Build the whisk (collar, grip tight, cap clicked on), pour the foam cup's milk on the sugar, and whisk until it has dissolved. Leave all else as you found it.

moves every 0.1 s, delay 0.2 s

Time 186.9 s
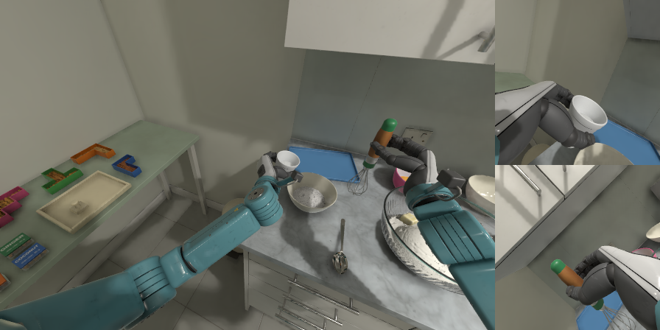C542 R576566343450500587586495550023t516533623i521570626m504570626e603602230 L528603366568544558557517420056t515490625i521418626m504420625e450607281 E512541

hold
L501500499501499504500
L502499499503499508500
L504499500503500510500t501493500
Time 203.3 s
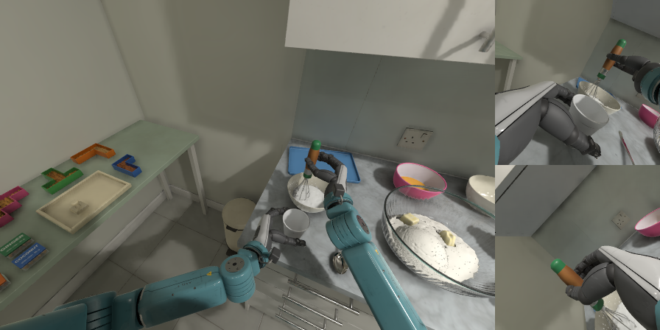C542 R552593361443501582582497557022t517533623i521570626m504570626e576612241 L532627327589535527528502404090t515506625i521400626m504401626e427612268 E512541

R505500473e509504476
R485500483e492506487
R478500495e484505498
R485499500
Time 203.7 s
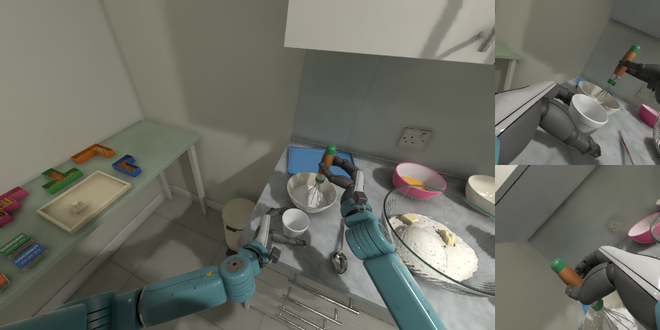C542 R554593354443501582582497557022t517533623i521570626m504570626e581613234 L532627327589535527528502404090t515506625i521400626m504401626e427612268 E512541

hold
hold
hold
hold
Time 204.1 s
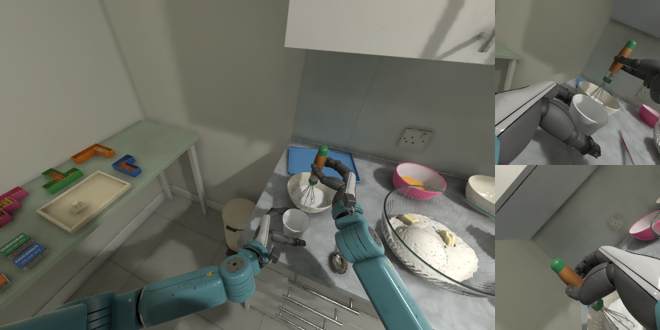C542 R550592354443500582582497557022t517533623i521570626m504570626e578614235 L532627327589536527528502404090t515506625i521400626m504401626e427612268 E512541

hold
R510500516 L492493497
R516500530 L483486495e481495503
R497500523 L477477494e474492505
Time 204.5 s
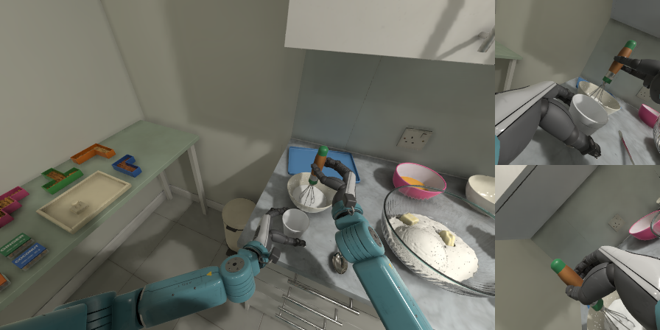C542 R551593356443500582582497557022t517533623i521570626m504570626e578613236 L531626327589535527528502404090t515506625i521400626m504401626e426612268 E512541

R474500504 L475471495e473490505
R477499478 L471471501500499499500e473488505
R497499463 L468475510500498499500e473485507
R524501473 L468481518500497500500e473484507
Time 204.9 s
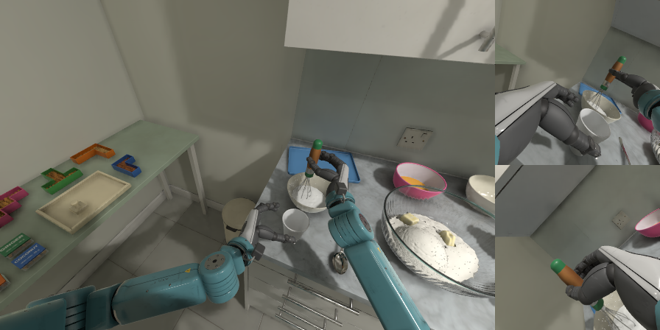C542 R547592358443501582582497557022t517533623i521570626m504570626e574614239 L520616325589535528529502404090t515506625i521400626m504401626e415608270 E512541

R539500496 L468486522499496500500e474483506
R529500522 L466488524499496499500e475483506
R507499538 L465488524500496499500e475482505
R479500530 L465488524500496499500e476481504
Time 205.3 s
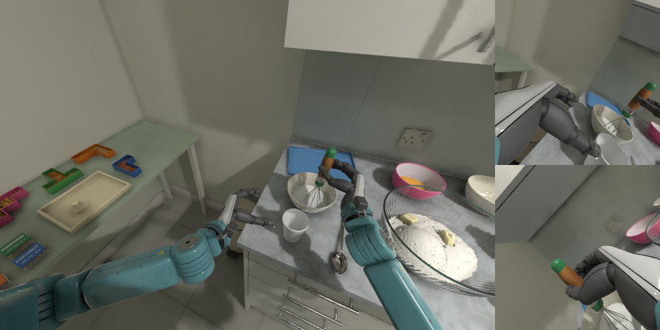C542 R557593355443500582582497557022t517533623i521570626m504570626e583612235 L506609334588535532534501406090t515506625i521400626m504401626e403601273 E512541

R462499509 L467488523500496500500e478480503
R469500480 L474490517500497500500e483484502
R489500462 L482493511500498500500e489489501
R517500468t502526489m501490497 L491497506e495495500
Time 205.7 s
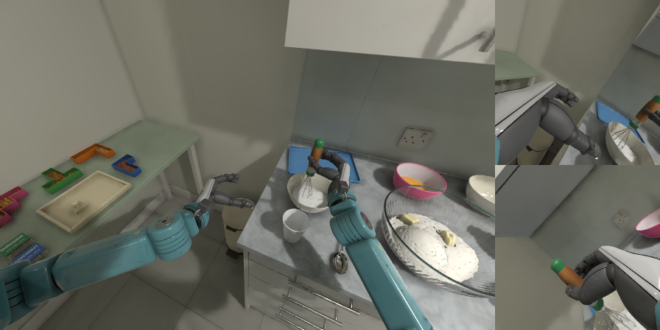C542 R547592359443500582582497557022t517533623i521570626m504570626e574613240 L493604343587535536538500408090t515506625i521400626m504401626e395593274 E512541

R536499487 L497499502500499500500e499498500
R533500515 L500501501
R516500535
R489500530e487496528
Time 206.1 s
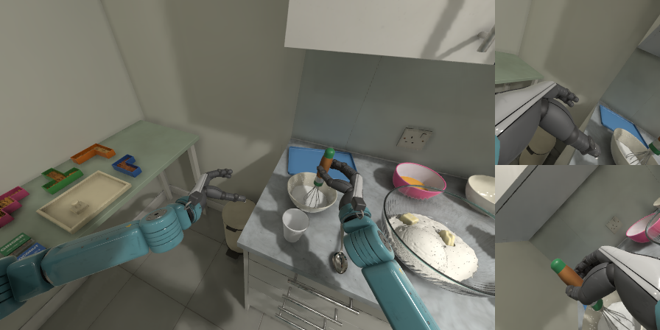C542 R557593356443500582582497557022t517533623i521570626m505570626e582613234 L490603345586535537540500408090t515506625i521400626m504401626e393592274 E512541

R470500511e477502514
R470499488e481507494
R484499474e492508481
R506500475e509504478
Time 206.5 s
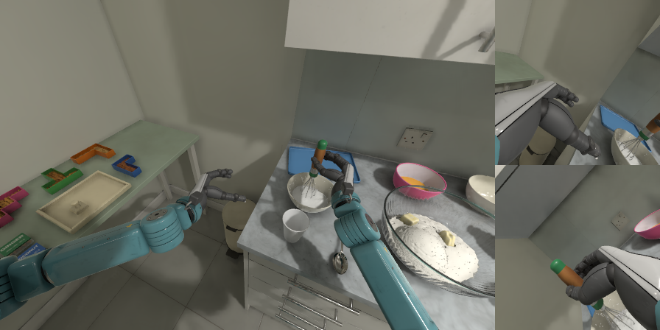C542 R548593358443500582582497557022t516533623i521570626m505570626e576613240 L490603345586534537540500408090t515506625i521400626m504401626e393592274 E512541

R523500486e521499485
R525500506e519494502
R516500523e508493518
R495499529e490495526
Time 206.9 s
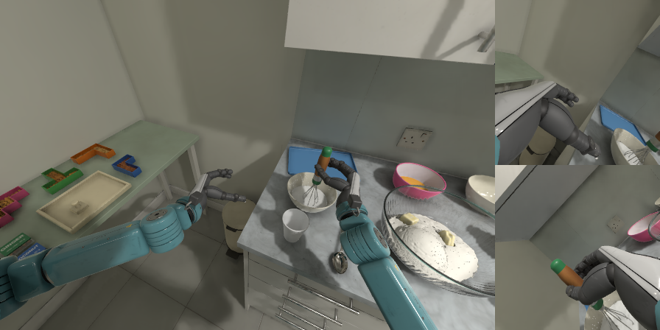C542 R555593356443500582582497557022t516533623i521570626m505570626e581613234 L490603345586535537540500408090t515506625i521400626m504401626e393592274 E512541

R476500523e477499523
R469500498e477505502
R476500473e486510480
R502500464e507508469
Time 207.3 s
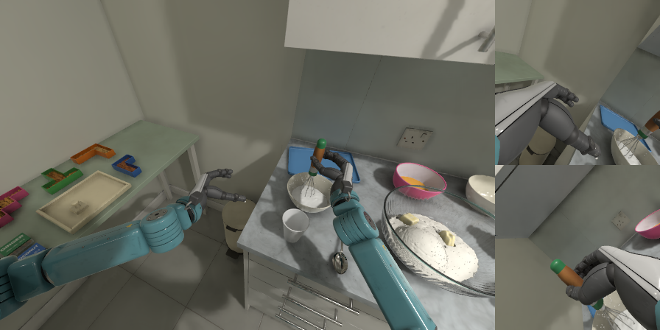C542 R548593361443500582582497557022t516533623i521570626m505570626e575613241 L490603345586535537540500408090t515506625i521400626m504401626e393592274 E512541

R527499472e525500473
R537500499e529493495
R529500525e518489519
R503499537e496492532
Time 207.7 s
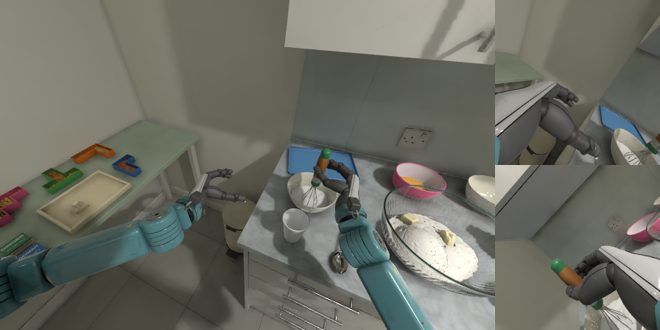C542 R555593352443501582582497557022t516533623i521570626m506570626e581613233 L490603345586535537540500408090t515506625i521400626m504401626e393592275 E512541

R477499531e476498530
R464500504e471506508
R467500478e479510485
R493500464e501509470
